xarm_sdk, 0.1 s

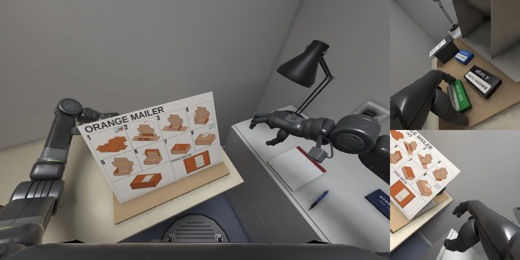R 380 -239 1055, 26 22 -94, 72 60 34, 64, tips 15 7 124, 23 86 125, 6 87 126, -10 41 66, -21 39 60. L 494 356 913, 4 -10 -99, -39 92 -10, 88, tips 15 7 124, 23 -97 127, 7 -96 125, -10 -41 66, -21 -39 59. Base. Camera 70 0 1445, 64 0 -77, 0 -100 0
right.set_servo_cartesian([379.7, -239.2, 1054.5, 160.1, -0.2, 129.9])
right.set_gripper_position(569)
right.move_thumb(15.0, 7.2, 124.3)
right.move_index(23.3, 85.9, 125.2)
right.move_middle(6.3, 87.0, 125.7)
right.move_ring(-9.8, 40.6, 66.1)
right.move_little(-20.9, 39.0, 59.6)
left.set_servo_cartesian([493.9, 356.1, 912.8, -174.2, -0.3, -156.9])
left.set_gripper_position(779)
left.move_thumb(14.8, 6.8, 123.9)
left.move_index(23.3, -96.6, 127.0)
left.move_middle(6.6, -95.8, 125.4)
left.move_ring(-9.9, -40.6, 66.0)
left.move_little(-21.1, -39.3, 59.4)
base.move(0.0, 0.0, 0.0)

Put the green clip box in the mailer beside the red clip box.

right.set_servo_cartesian([379.7, -239.0, 1054.6, 160.1, -0.1, 129.9])
right.set_gripper_position(571)
right.move_thumb(15.0, 6.9, 124.3)
right.move_index(23.3, 86.0, 125.2)
right.move_middle(6.3, 87.1, 125.7)
right.move_ring(-9.8, 40.6, 65.3)
right.move_little(-20.7, 39.0, 59.6)
left.set_servo_cartesian([494.0, 355.4, 911.7, -173.9, -0.4, -157.0])
left.set_gripper_position(659)
left.move_thumb(14.8, -6.2, 124.9)
left.move_index(23.3, -103.7, 125.0)
left.move_middle(6.6, -90.8, 125.4)
left.move_ring(-10.0, -40.9, 65.8)
left.move_little(-20.7, -39.4, 59.5)
base.move(0.0, 0.1, 0.0)
